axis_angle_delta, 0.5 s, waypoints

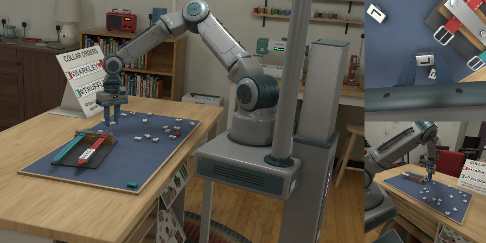R 585 39 75, 0 -1 -100, 44 90 -1, 27. Camera -404 1466 601, 42 -86 -28, -89 -45 6

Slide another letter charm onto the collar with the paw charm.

position: -3.7 10.0 3.0; rotation: 0.00 0.01 -1.00 12.1; gripper: 1.7
